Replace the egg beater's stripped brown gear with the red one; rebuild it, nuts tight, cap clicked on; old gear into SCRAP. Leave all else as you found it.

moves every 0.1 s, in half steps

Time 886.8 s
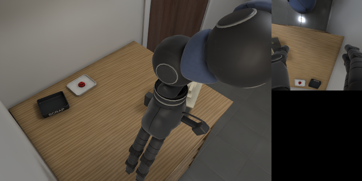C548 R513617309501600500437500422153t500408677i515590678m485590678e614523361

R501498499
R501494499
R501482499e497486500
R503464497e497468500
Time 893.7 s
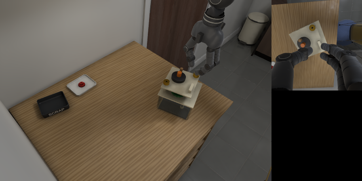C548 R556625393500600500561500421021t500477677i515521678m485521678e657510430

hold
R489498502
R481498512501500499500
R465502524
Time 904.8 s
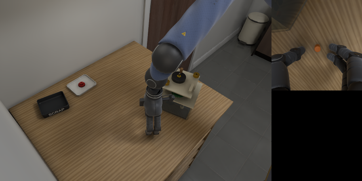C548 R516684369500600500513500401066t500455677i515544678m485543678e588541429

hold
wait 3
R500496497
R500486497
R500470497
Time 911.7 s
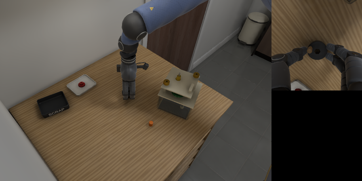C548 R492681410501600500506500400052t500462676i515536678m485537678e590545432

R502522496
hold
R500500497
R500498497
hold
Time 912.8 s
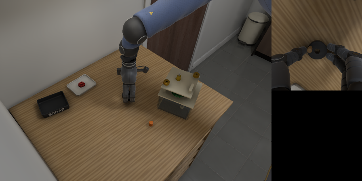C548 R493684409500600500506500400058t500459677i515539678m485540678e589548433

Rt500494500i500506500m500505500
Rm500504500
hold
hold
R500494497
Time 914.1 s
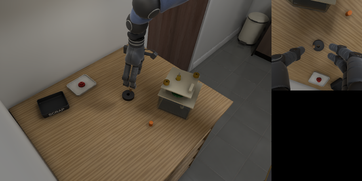C548 R501656409500600500459500409068t500454677i515544678m485544678e604535434

R577428494499572499500e574482526
R589438493499576499500e583490529
R603448493499582499500e594496533
R611460492499584499500e598504534
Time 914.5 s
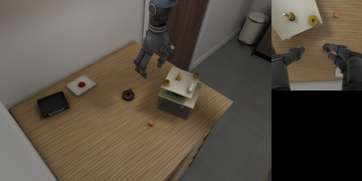C548 R520642408499600500416499446068t500454677i515544678m485544678e623532440

R616470492497586497500e601510534
R619478492497582497500e601514531
R622486492499578499500e607518529
R621494491499572499500e605518522
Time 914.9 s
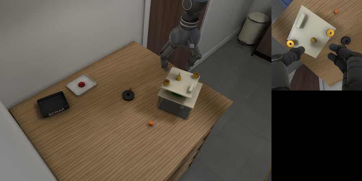C548 R546637407498600500400498505068t500454677i515544678m485544678e647534447

R608502492499560496500e596494503
R592512493499546496500e587470484
R557520493499528499500e557480488
R524522494499514499500
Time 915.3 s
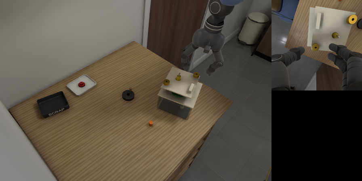C548 R565639406499600500408499540068t500454677i515544678m485544678e665530446

R506516497
hold
hold
hold
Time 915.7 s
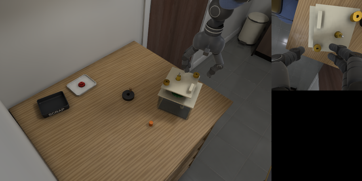C548 R566642406500600499409500542068t500454677i515544678m485544678e665531446

hold
R500496497500502500500
R500500497t500509500i500491500m500491500
R503506497t500512500i500488500m500488500
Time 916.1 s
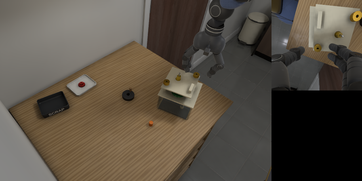C548 R566642406500600499410500543065t500455677i515543678m485543678e665531446

R503512497t500512500i500487500m500488500
R502516496t500512500i500488500m500487500
R502516496t500506499i500495499m500495499
R500512497t500503500i500497500m500497500
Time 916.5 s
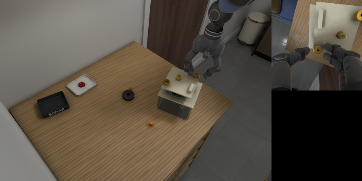C548 R566645406500600499410500543036t500470677i515529678m485529678e664533447

R500506497t500504499i500496499m500496499
Rt500511497i500491498m500491498
Rt500503500i500498500m500498500
Rt500507498i500494499m500495499
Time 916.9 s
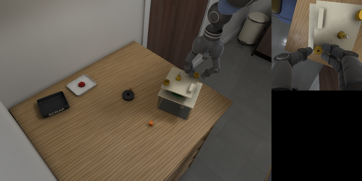C548 R566646406500600499410500543023t500477675i515523677m485523677e664534448

Rt500496502i500503501m500503501
Rt500502501i500497501m500497501
Ri500497501m500497501
Rt500504500
Rt500504500i500495500m500495500
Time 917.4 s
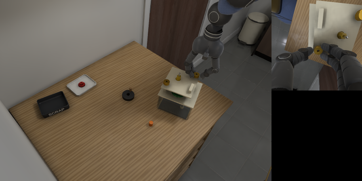C548 R566646406500600499410500543019t500479676i515521679m485521678e664534448

Rt500504501i500500499m500495500
Rt500504501m500495500
Rt500502499i500496499m500498499
Rt500506497i500491498m500494498
Rt500508496i500490498m500493497
Rm500493497
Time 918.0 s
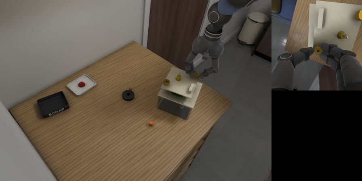C548 R566646406500600499410500543015t500481676i515519678m485518678e664534448

R502498496500478500500t500509496i500491497m500492497
R501498499501442499500e504498499
R501498499501418499500t500510496i500490497
R500496497501408499500t500511496i500489497m500491497e504496499
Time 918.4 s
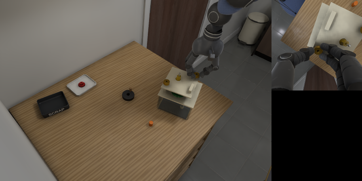C548 R566646407500600500400500507014t500482676i515519678m485518678e664533447

R501498499500408500500t500512495i500488496m500489496
R500498497500408500500e504496499
R500496497501406499500
R500496497503406500500e500494497
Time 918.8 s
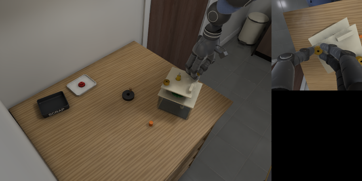C548 R566646407500600499419500441014t500482676i515518678m485518678e664531446

R500498497500406500500
R500496497501406499500e500496497
R500496497501402499500
R499498496501402499500e499494499
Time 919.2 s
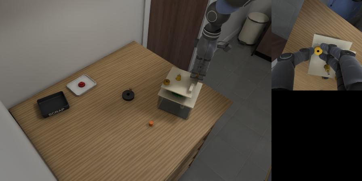C548 R565646408501600500478500402014t500482676i515518678m485517678e663530445

R499498496500404500500e502492496
R499498496501404501500
R502496496503402500500e501496499
R502496496501404499500e499492496
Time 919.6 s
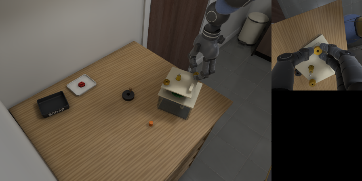C548 R565646407500600500549500413014t500481676i515518678m485517678e663528444

R500498494501404499500
R500498494500404500500i500490497m500491497e503496497
R502496496500404500500
R502496496501404501500e503494494
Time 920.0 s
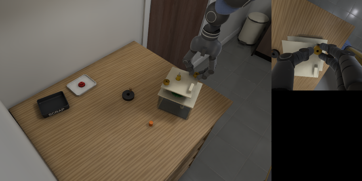C548 R564646407500600500594500467014t500481676i515517678m485516678e662526443

R500498494503402500500
R502496496501404499500
R502496496500402500500t500515494m500493497e506498497
R503498494500404500500
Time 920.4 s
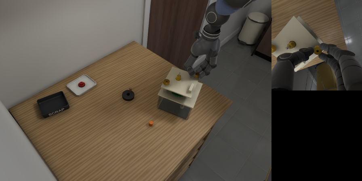C548 R565646407500600500592500539014t500481676i515517678m485516678e662524441

R503496494501404501500e506496497
R503496494500404500500
R503496494500404500500e507496496
R503496494500404500500
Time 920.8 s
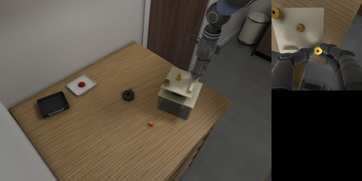C548 R565646406500600500543500590014t500481676i515518678m485517678e663522440

R503496494501404499500e506496497
R503496497501406499500
R503496497500420500500e507498499
R502498496500456500500
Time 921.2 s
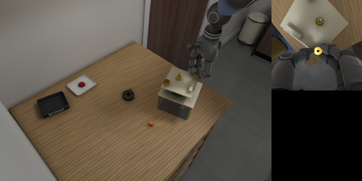C548 R566646406500600500477500597014t500482676i515518679m485517678e663521439

hold
hold
R500496497500504500500t500511496i500490497e505514511
R500496497500510500500t500505498i500496499m500497499e507526519
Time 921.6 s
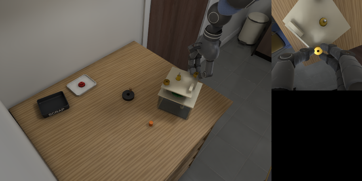C548 R566646406500600500472500596014t500482676i515519679m485518678e663521439

R500498497500516500500t500499500i500501500m500501500e504534524
R500498497500526500500t500498500i500502500m500502500
R499496496500552500500t500497500i500503500m500503500
R497494497500580500500t500497500i500504500m500504500
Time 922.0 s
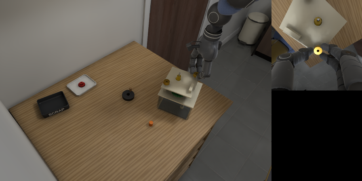C548 R565646406500600500495500600019t500479676i515521679m485520678e663525442

R497494497500590500500t500494500i500506499m500506500e501510507
R499494499500592500500
R499494499500592500500i500503499m500503500e503508506
R499494499499594501500
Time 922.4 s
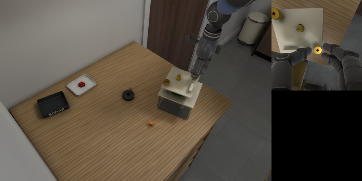C548 R565645406500600500560500580030t500474676i515526678m485525678e663527443

R497496497499594501500i500499500e503508506
R499498499500594500500
R500496500500596500500
R500498500500596500500e504512507
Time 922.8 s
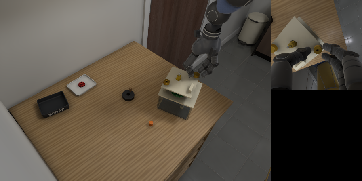C548 R565645407500600500598500520030t500473676i515526678m485525678e663528445

R500498500500596500500
R500498500500596500500e503510506
R501498499500598500500e506504503
R501496499500594500500e506496497
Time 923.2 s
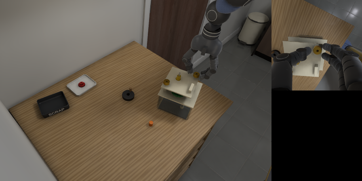C548 R565645407500600500586500449030t500473676i515525678m485525678e663529445

R501496499500594500500e506500500
R503498497500594500500
R503498497499592501500e508512509
R501498499499592501500
